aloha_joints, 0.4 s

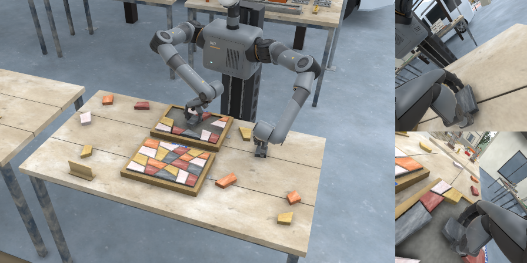R joints 101 27 -102 93 -84 99 -11, 415 -18 23, 0 0 -100, 6 -100 0, 42, tips 16 16 124, 26 75 125, 6 75 125, -14 43 57. L joints 85 80 -117 82 -49 88 26, 430 364 -3, -1 1 -100, 91 41 0, 62, tips 17 -7 124, 27 -86 125, 6 -85 125, -13 -40 66. Torso joints 607. Base. Camera 1748 786 1190, -67 -39 -63, -50 86 0
[1.481, 1.393, -2.040, 1.423, -0.862, 1.531, 0.452, 0.65, 0.017, -0.007, 0.124, 0.027, -0.086, 0.125, 0.006, -0.085, 0.125, -0.013, -0.040, 0.066, 1.765, 0.463, -1.778, 1.624, -1.466, 1.722, -0.196, 0.44, 0.016, 0.016, 0.124, 0.026, 0.075, 0.125, 0.006, 0.075, 0.125, -0.014, 0.043, 0.057, 0.607, 0.000, 0.000, 0.000]

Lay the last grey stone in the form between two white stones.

[1.479, 1.392, -2.040, 1.422, -0.863, 1.529, 0.452, 0.46, 0.017, -0.015, 0.124, 0.027, -0.081, 0.125, 0.006, -0.081, 0.124, -0.013, -0.041, 0.066, 1.756, 0.456, -1.784, 1.623, -1.474, 1.714, -0.189, 0.28, 0.018, 0.033, 0.121, 0.025, 0.067, 0.124, 0.006, 0.066, 0.123, -0.014, 0.043, 0.057, 0.607, 0.000, 0.000, 0.000]
